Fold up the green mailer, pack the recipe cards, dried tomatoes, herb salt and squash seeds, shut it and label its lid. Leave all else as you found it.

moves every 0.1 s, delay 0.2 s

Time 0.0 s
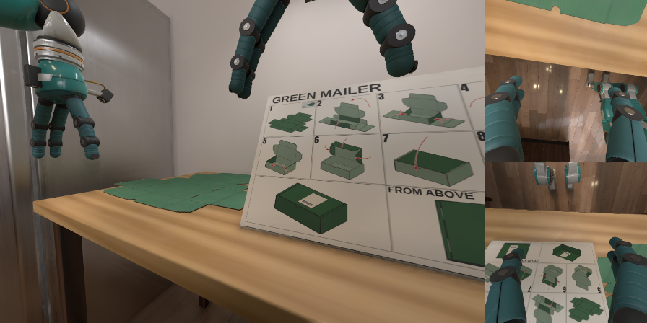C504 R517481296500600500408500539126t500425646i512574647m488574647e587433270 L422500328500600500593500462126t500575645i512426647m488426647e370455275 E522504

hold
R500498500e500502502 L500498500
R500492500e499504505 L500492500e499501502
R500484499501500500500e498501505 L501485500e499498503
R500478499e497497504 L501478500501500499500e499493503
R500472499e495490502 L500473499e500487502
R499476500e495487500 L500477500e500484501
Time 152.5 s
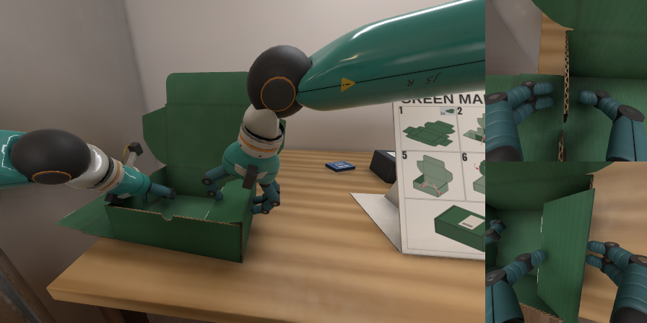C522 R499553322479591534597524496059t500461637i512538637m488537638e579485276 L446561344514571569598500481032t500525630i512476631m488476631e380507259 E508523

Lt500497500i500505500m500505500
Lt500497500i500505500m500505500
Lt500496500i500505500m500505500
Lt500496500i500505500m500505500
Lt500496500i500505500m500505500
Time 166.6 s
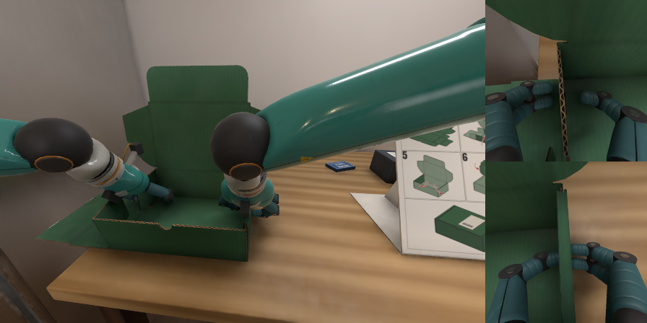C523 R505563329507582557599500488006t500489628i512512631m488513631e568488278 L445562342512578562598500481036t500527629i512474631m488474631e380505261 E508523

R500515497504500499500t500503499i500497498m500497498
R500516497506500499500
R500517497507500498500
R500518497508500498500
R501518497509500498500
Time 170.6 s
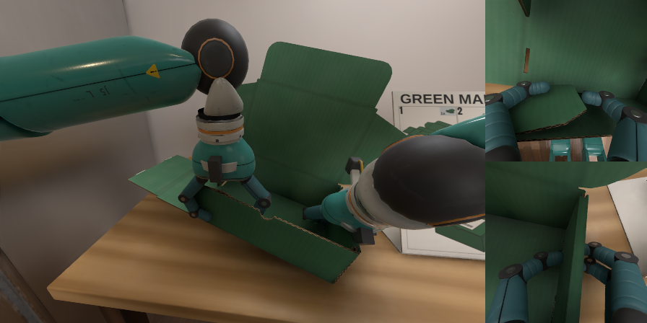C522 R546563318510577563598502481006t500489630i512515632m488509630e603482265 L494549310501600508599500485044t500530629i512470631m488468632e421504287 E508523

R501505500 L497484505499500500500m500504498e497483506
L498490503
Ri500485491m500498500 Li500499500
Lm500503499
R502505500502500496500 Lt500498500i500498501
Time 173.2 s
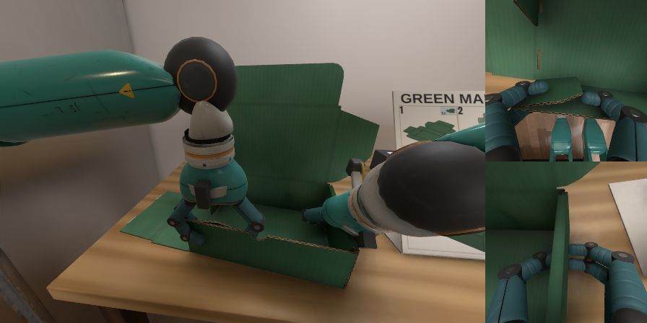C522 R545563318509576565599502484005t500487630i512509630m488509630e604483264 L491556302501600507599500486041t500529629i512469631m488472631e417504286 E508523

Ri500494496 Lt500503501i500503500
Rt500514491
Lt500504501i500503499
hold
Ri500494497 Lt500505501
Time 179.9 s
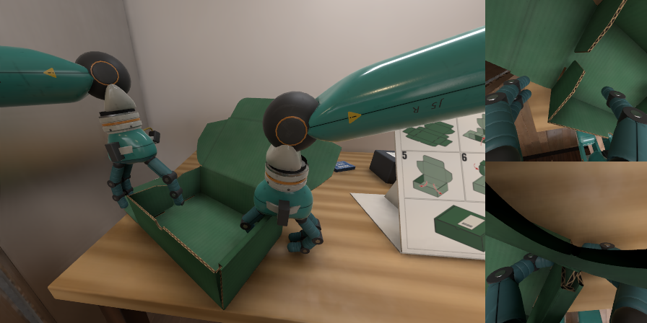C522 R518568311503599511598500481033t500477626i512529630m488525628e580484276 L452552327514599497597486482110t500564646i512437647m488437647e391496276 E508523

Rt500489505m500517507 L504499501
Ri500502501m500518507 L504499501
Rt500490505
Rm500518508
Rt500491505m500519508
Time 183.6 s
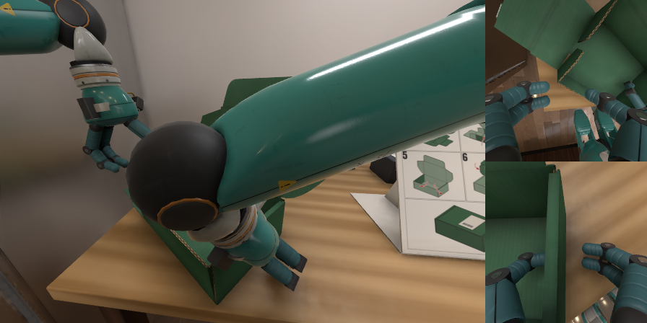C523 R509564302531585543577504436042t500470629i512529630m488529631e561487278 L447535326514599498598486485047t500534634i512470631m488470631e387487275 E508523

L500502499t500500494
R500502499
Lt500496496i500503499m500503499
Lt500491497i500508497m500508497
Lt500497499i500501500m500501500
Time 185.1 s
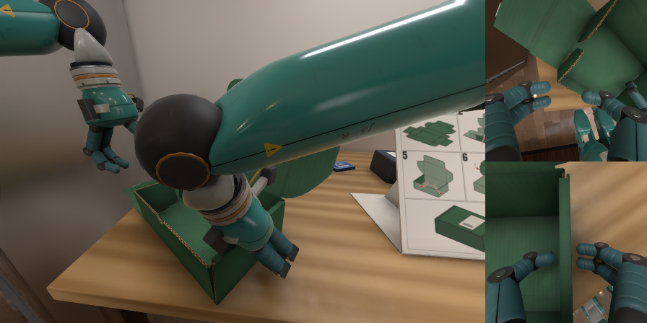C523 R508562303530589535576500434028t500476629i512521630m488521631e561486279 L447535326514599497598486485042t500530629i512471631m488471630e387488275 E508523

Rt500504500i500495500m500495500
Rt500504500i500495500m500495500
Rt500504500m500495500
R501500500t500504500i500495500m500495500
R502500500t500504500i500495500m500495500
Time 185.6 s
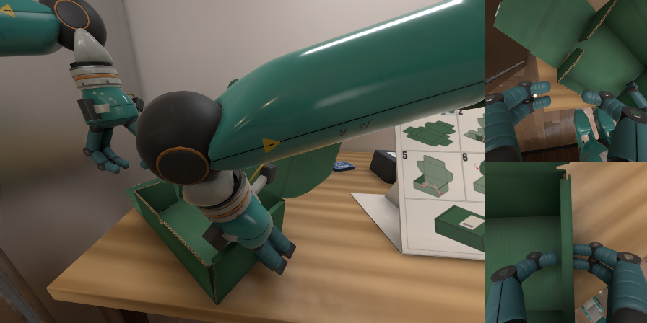C523 R508562303530589534575500434016t500481629i512515630m488514631e561486279 L447535326514599497598486485042t500530629i512471631m488471630e387488275 E508523

R505500501500498500500t500504500i500495500m500495500
R509501502500496500500t500502500i500495500m500495500
R513501503500495500500t500502498i500498499m500498498
R516501503499494500500t500508494i500495496m500494495
R518501504499493500500t500514491i500491494m500490493
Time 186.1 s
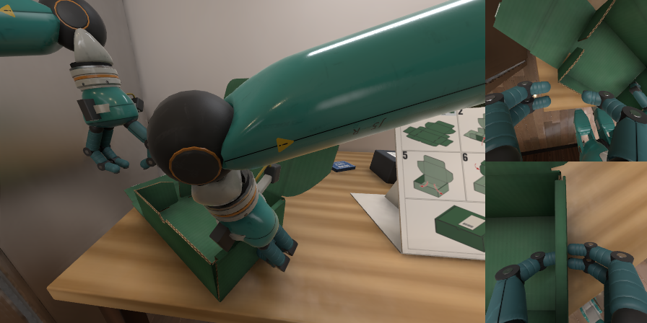C523 R510562304529589535577500437007t500485630i512509631m488508631e564485279 L447535326514599497598486485042t500530629i512471631m488471630e387488275 E508523

R521500505500492500500t500515490i500490493m500489493
R522500505500491500500t500515491i500489494m500488494
R523500506500490500500
R524500507500490500500
R524500507500490501500m500487493
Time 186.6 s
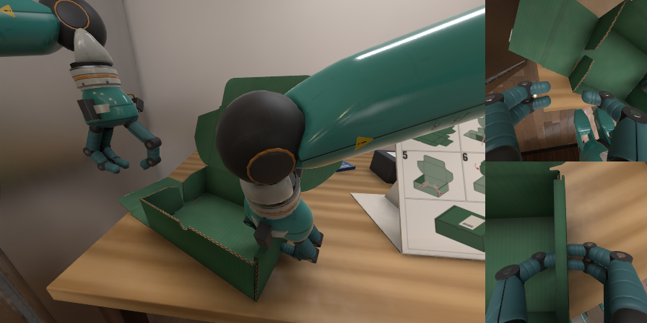C523 R520562306524589538585499448004t500487628i512508630m488508630e575482277 L447535326514599497598486485042t500530629i512471631m488471630e387488275 E508523

R525500507500490501500
R524500507501490500500
R522500507501490500500
R520500507500491500500
R518500506500491500500
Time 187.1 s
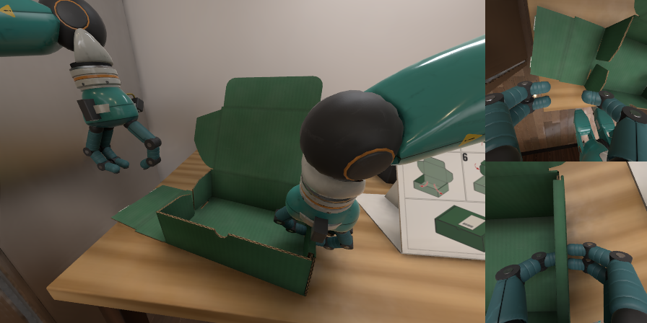C523 R533562310516589542594500466004t500487629i512508630m488508630e590478273 L447535326514599497598486485042t500530629i512471631m488471630e387488275 E508523

R516500505500492500500
R514500504500494500500
R512500504500495501500
R508500503500496501500
R505500502500497500500
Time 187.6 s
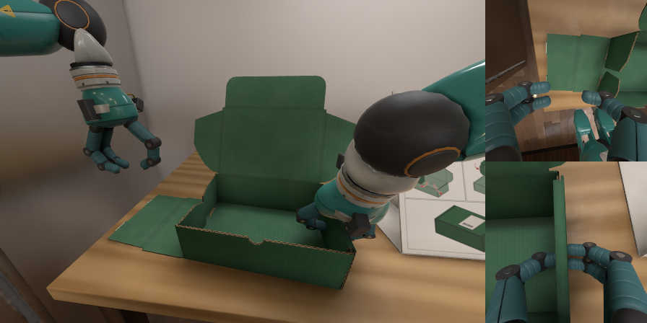C523 R543562313509589544598499480004t500487629i512508630m488508630e600475268 L447535326514599497598486485042t500530629i512471631m488471630e387488275 E508523

R503500502
hold
hold
hold
hold
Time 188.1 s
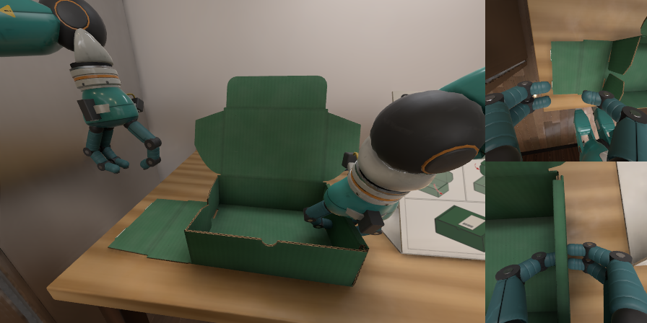C523 R545562314507589544599500485004t500487629i512508630m488508631e603474266 L447535326514599497598486485042t500530629i512471631m488471630e387488275 E508523

hold
R500499500
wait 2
R499499500
hold
Rt500511494i500491495m500490494
Rt500504498i500497498m500496498
Rt500499500i500501500m500501500
Rt500498500i500502500m500502500
Rt500497500i500503500m500503500
Rt500496500i500504500m500504500
Rt500488501i500513500m500515500
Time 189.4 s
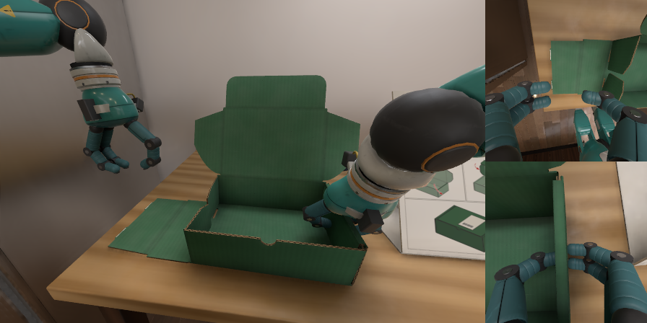C523 R545562314507589544599500485007t500485629i512509630m488509631e602474266 L447535326514599497598486485042t500530629i512471631m488471630e387488275 E508523

Rt500485500i500518500m500519500
Rt500489500m500515500
hold
hold
hold
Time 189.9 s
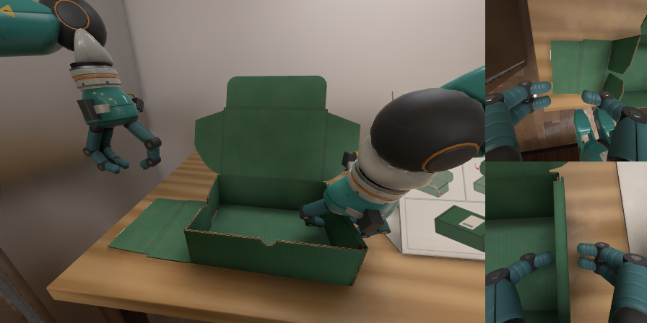C523 R545562314507589544599500485038t500471630i512525630m488526631e603474266 L447535326514599497598486485042t500530629i512471631m488471630e387488275 E508523

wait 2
R500499500
R500491496e501491500
R499482493e503485498
R499475490e505482496
R498470488e506480495
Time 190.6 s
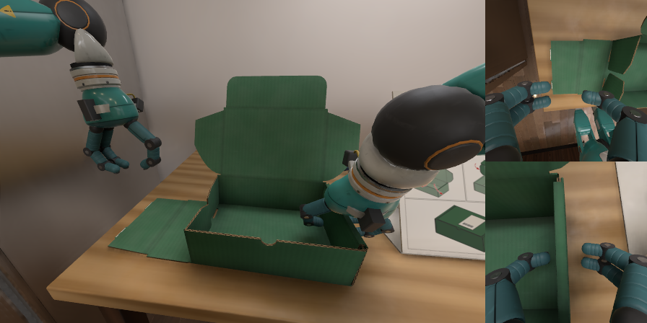C523 R545560314507589544599500485042t500469630i512529630m488529631e603472266 L447535326514599497598486485042t500530629i512471631m488471630e387488275 E508523

R497468487e505479495
R495468488498500500500e503478496 L500501500
R488474493492500501500 L500504499
R480481498485500502500 L499508499
R474490504482499502500 L499510500
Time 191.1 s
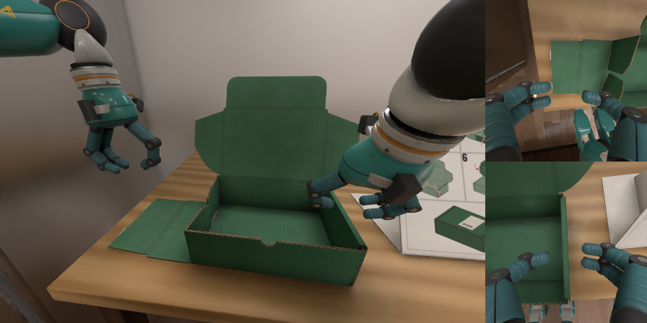C523 R543544308507590544599500485042t500469630i512529630m488529631e605461263 L447535326514599497598486485042t500530629i512471631m488471630e387488275 E508523

R472499509480499503500 L499512499500499500500
R472507510480499503500 L499514499
R474513509482499503500 L499515499
R481523506487499502500 L498516499
R489532503493500501500 L498515499
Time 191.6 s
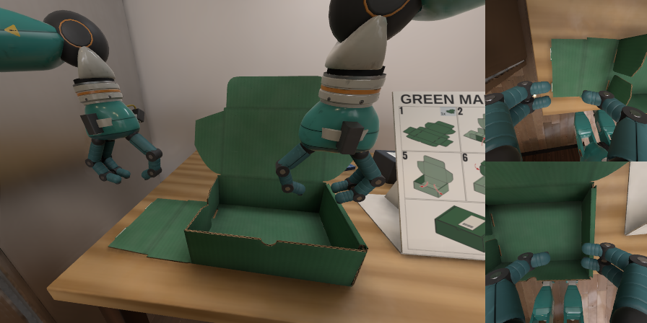C523 R530541309502599512599500486042t500469630i512529630m488529631e593460271 L447541325514599497598486486042t500530629i512471631m488471630e387490274 E508523

R495535501 L499513499
R498535500 L499513498500499500500
R499532500 L499512499
R499529500 L499511499
R499523501 L499510499
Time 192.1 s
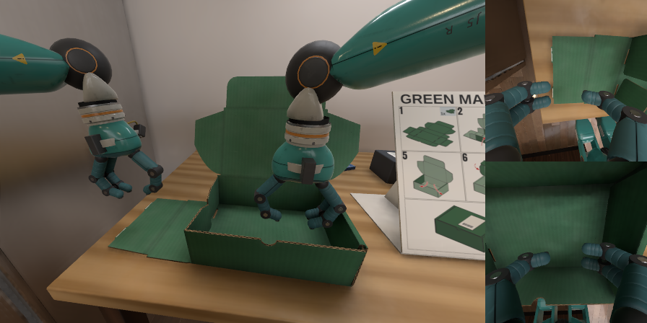C523 R524557311500600499599500487042t500469630i512529630m488529631e584472276 L446549325514599497598486486042t500530629i512471631m488471630e386494273 E508523

R500519500 L499509499
R501514500 L499508500
R500509500 L500507500
R501509499m500501501
R501510499t500500501i500500502
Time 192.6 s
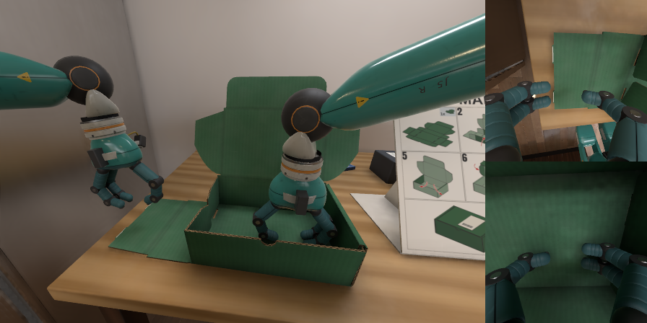C522 R524568311500600500599500487042t500470629i512529630m488528630e582479276 L445555325514599498598486486042t500530629i512471631m488471630e386496272 E508523

Rm500501502
hold
Rt500501502i500500503m500502503
hold
Rt500501503i500500504m500502504
Ri500500504
hold
Rm500502504
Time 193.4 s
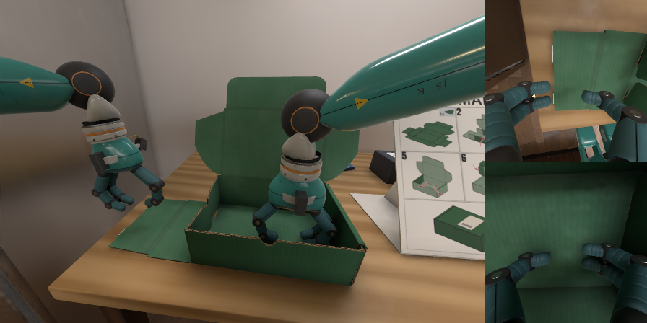C522 R523568311500600500599500487042t500470629i512529629m488529629e582479276 L445556325514599497598486486042t500530629i512471631m488471630e386497272 E508523

Rt500500502 L500499502
L500498503
L500498503
Ri500500503
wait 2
R501512499t500499501 L500510502
R501514499 L499520503
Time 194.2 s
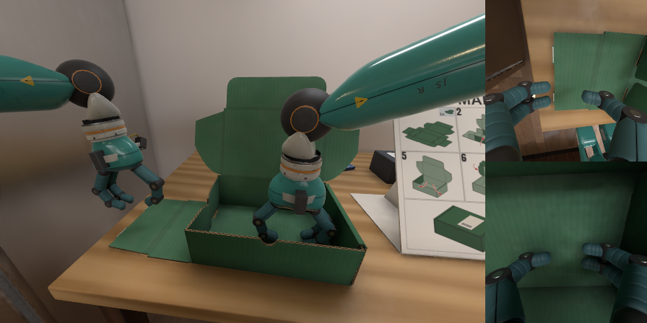C522 R524568311500600500599500487042t500470630i512529630m488529630e582479276 L445555325514599497598486486042t500530629i512471631m488471630e387496272 E508523

L499523502
Rm500503504 L500520502
L500514502
Ri500501504 L500508502
L500504501
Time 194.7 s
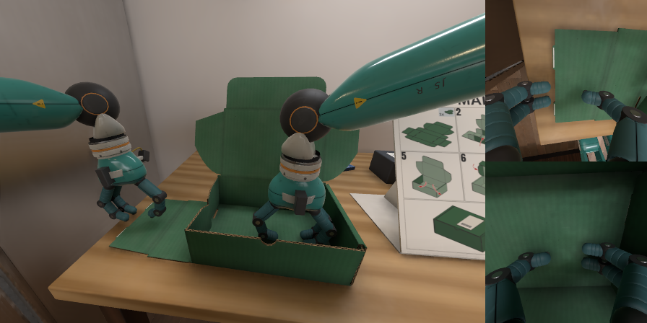C522 R524568311501600500599499487042t500470629i512529630m488529630e581479276 L445564325514599497598486486042t500530629i512471631m488471630e388500272 E508523

Rm500504504 L500503501
hold
L501503501
Rt500499502 Li500499501m500499501
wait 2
L505503500
Rm500505504 L509503500i500498501
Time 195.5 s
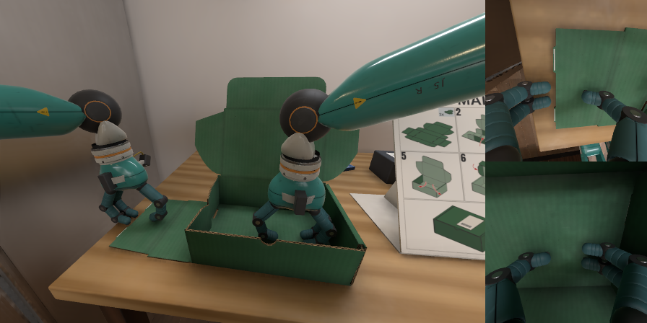C522 R524568311501600500599499487042t500470629i512529630m488529630e581479276 L445566326513599498598486487042t500530629i512472630m488472630e388501272 E508523

L511503499
L511503499i500499502m500499502
L508502500
L506501500499501498500
L504499500499501495500i500503501m500503501
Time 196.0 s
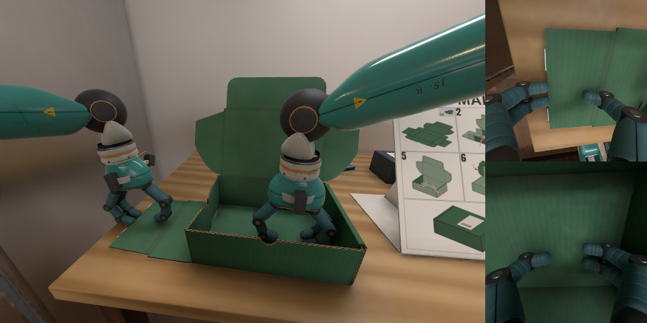C522 R524568311501600500599499486042t500470629i512529630m488529630e581479276 L448566325513599498598487487044t500530629i512469630m488469630e390502273 E508523

L503495500498500491500i500504500m500504500
L502492501498500486500i500505499m500505499e490505490
Rt500498502 L502489501497500482500i500506498m500506498
L502487501497500481500i500507498m500507498
L503486501497500481500i500508498m500508498
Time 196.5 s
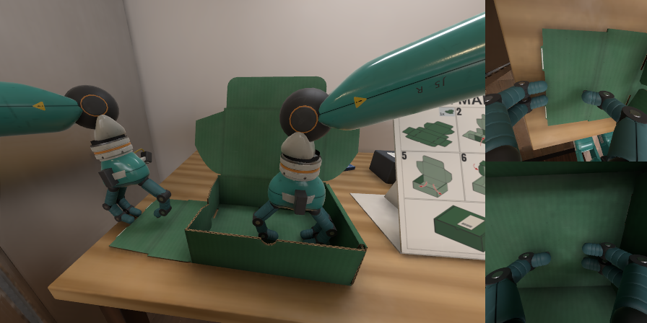C522 R524567311501600500599499486042t500470629i512529630m488529630e582479276 L449563325524597496596475487047t500530629i512467632m488467633e387502270 E508523

L505487501498500482500i500508498m500508498
L507487501498500483500i500509498m500508497
Rm500505505 L510485500498500486500i500508498m500508498
L513485500498500490500i500508498m500507498
Rt500497502 L517486499499501496500m500506499
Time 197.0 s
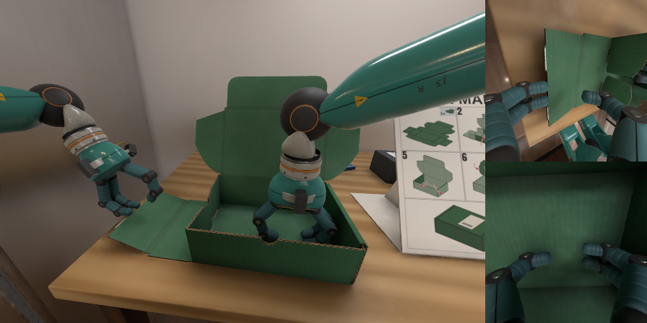C522 R524567311501600500599499486042t500470629i512529631m488529630e582479277 L449555325553584492583446489044t500530629i512470631m488469631e382503264 E508523

L520488499500501502500i500504500m500504500
Rm500506504 L525490498501501511500i500501501m500501501
L529493497502501519500i500499502m500499502
L532498497503501526500i500497503m500497503
L533503497504501531500i500496503m500496503
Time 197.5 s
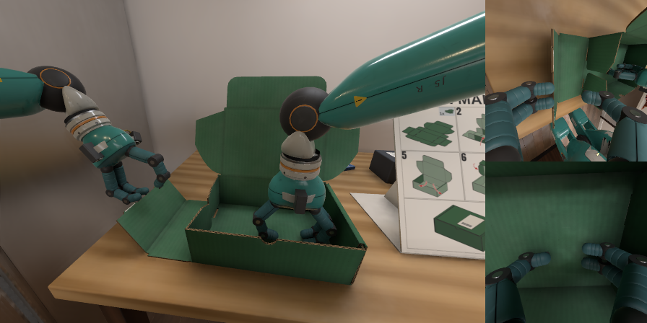C522 R524567311501600500599499486042t500470630i512529631m488529631e582479277 L456547324553585492584447488036t500530630i512477628m488477628e384501268 E508523

L530508497504500529500i500495504m500495504
L524511498504500524500i500494504m500495503
Ri500502503 L516510499502500516500i500494503m500494503
Rm500507504 L508508500501500508500i500494503m500494503
L503501501i500494503m500494503
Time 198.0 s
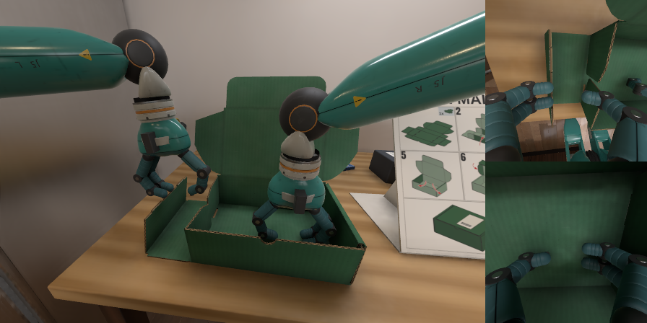C522 R523567311501600500599499486042t500470630i512529631m488529630e581479277 L470547322506600499599494486038t500530630i512475630m488475630e403495285 E508523

L500494502499500499500i500494503
L498487502499500496500m500496502
L497482501500501494500t500504502i500493503m500493503
Rt500497502 L494480501501501492500t500507508i500488512m500488512
L491480501501501489500t500518515i500486512m500485512
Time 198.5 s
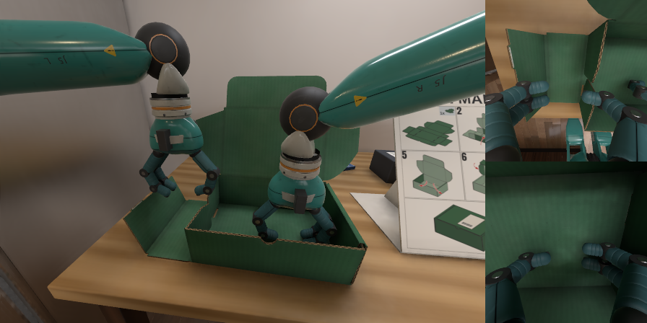C522 R523567311501600500599499486042t500470629i512529630m488529630e582479277 L472545322501600500599499486045t500530629i512468633m488468633e406493287 E508523

L488482500502501487500t500524513i500478510m500477510
L487483500502501487500t500523508i500483504
Rt500496502m500507505 L487484500502501487500i500487502m500488502
L488485501502501486500t500507500m500495500
L487486501502501486500t500503500i500498500
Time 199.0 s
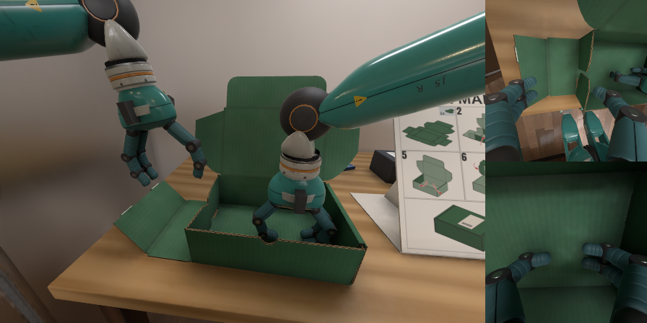C522 R524567311501600500599499486042t500470629i512529630m488529630e582479277 L467534321521598503596480484093t500554645i512445646m488444646e393490280 E508523

L486487501502501486500
L484492501502501486500t500501500
Rm500508505 L483499502501501487500
L481507504499501487500e485511477
L480513505499501488500e489514479
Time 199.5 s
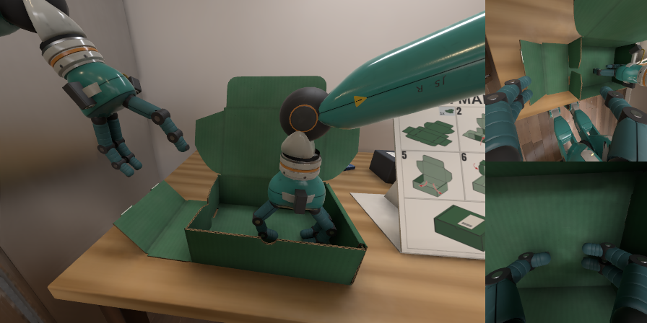C522 R524567311501600500599499486042t500470629i512529630m488529630e581479277 L460526321546589507588456480106t500562646i512439647m488439647e379489268 E508523

L480516505499501489500
L481516505498502490500
L484516504498502491500
L486514504499501492500
L488512504499501494500
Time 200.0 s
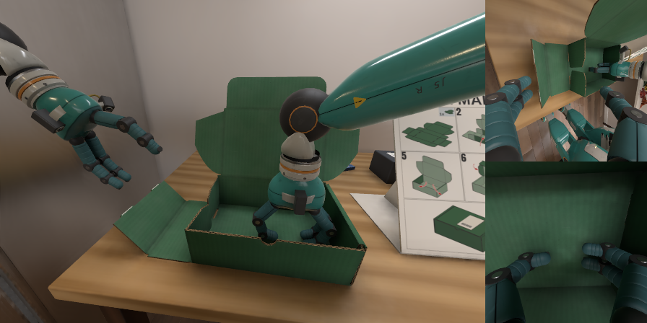C522 R524568311501600500599499486042t500470629i512529630m488529630e581479276 L450531322565576504575437478106t500562646i512439647m488439646e373496257 E508523

L490510503499501495500
L494507502
hold
Rm500509505
hold
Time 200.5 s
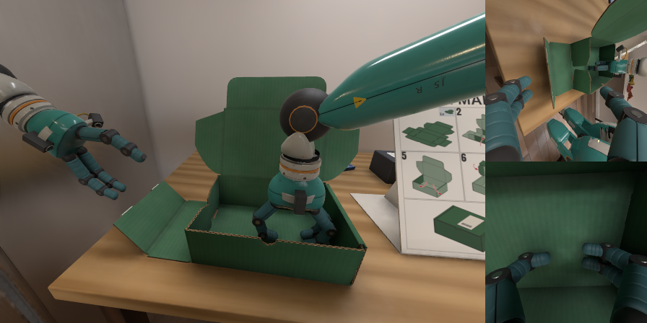C522 R524568311501600500599499486042t500470629i512529630m488529630e581479276 L444536323573568502567429478106t500562646i512439647m488439646e373501254 E508523

hold
hold
hold
L501502502
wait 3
L505509501499501496500
L511517500498501492500
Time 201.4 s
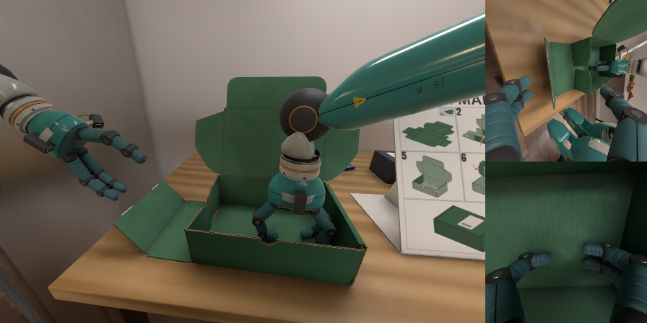C522 R523568311501600500599499486042t500470629i512529630m488529630e581479276 L444536323573569502567429478106t500562646i512439647m488439646e373501254 E508523

L515521499498501490500
L516520499499502489500
L516518500499502491500
Rm500510505 L516514500499501493500
L514513500499501494500
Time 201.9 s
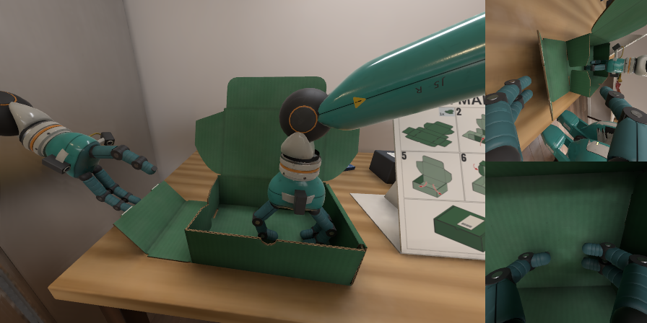C522 R523568311501600500599499486042t500470629i512529630m488529630e581479276 L450544322582557498556420478106t500562646i512439647m488439646e377510253 E508523

L511514500499501496500
L513511499499500498500
L516507499
L516504499
Ri500501503 L515501499m500497500
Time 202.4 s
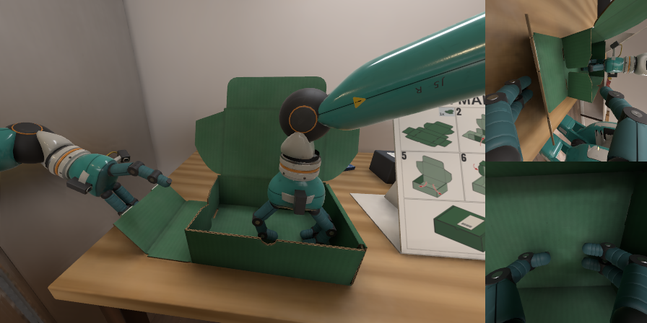C522 R523568311501600500599499486042t500470629i512529630m488529630e581479276 L458550322587549496547415478105t500562646i512439647m488440647e383517254 E508523

L511496500m500495500
R502513499 L509491500
L508486501m500497500
Rt500496502 L509482501
L512479500i500505501m500501500
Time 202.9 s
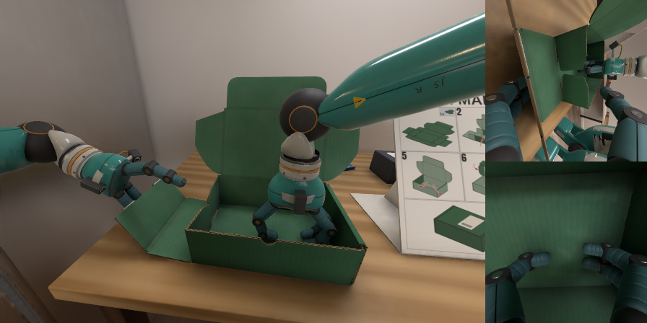C522 R524568311501600500599499486042t500470629i512529630m488529630e581479276 L464549321587550496548415479108t500562646i512436646m488437647e384517255 E508523

L515478500m500503500
L519479499i500507502
L522481499500501498500i500507502m500505501
L523484499i500506502
L523488498m500504501
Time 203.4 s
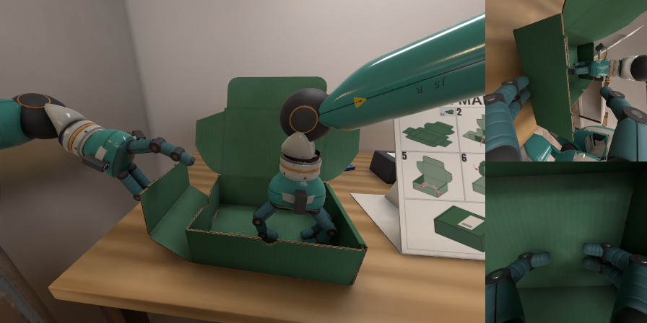C522 R524568311501600500599499486043t500470629i512529630m488529630e582479276 L470538320586551497549415479109t500562645i512437646m488436646e383513257 E508523

L518493499m500503501
Rt500497502 L511497500i500501500
L498502502i500499500
L486507504
L477514505i500498500
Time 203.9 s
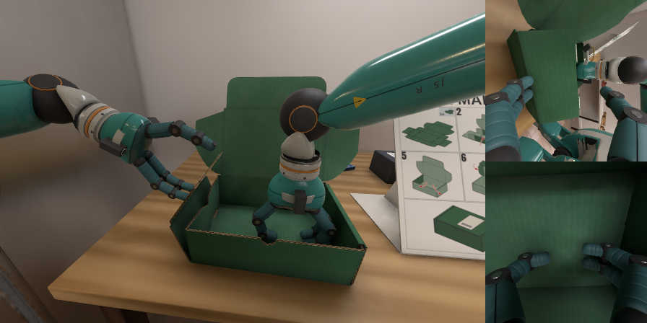C522 R523568311501600500599499486043t500469629i512529630m488529630e581479276 L479532319587550496548415478104t500562646i512442647m488440647e385513261 E508523

L473519505m500501500
L474526505i500497499
Ri500500503 L478530504m500499500
L486530503
L494526502
